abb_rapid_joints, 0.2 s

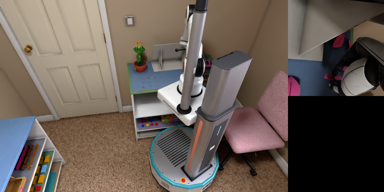R joints 37 43 101 -79 44 58, 435 -462 826, -51 -9 -86, 44 -88 -16, 0, tips 19 52 176, 23 83 178, 9 64 89, -14 61 80, -32 60 72. Torso joints 576. Base. Camera -574 730 1766, 64 -37 -67, -53 -85 -4
MoveAbsJ [37.5,43.5,101.3,-78.7,44.2,58.5], vmax, fine, tool0;
g_MoveTo 0.0;
Set_thumb [18.9,52.4,175.8];
Set_index [22.7,83.1,178.0];
Set_middle [9.2,64.2,88.9];
Set_ring [-14.4,61.0,79.6];
Set_little [-31.5,59.6,72.3];
Set_torso [576.1];
Set_base [0.0,0.0,0.0];

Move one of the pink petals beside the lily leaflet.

MoveAbsJ [37.4,46.5,100.1,-80.6,43.1,62.0], vmax, fine, tool0;
g_MoveTo 0.4;
Set_thumb [19.9,59.3,173.9];
Set_index [23.7,74.9,175.6];
Set_middle [9.2,64.4,89.1];
Set_ring [-14.6,61.3,79.4];
Set_little [-31.0,59.6,72.2];
Set_base [0.1,0.0,0.0];
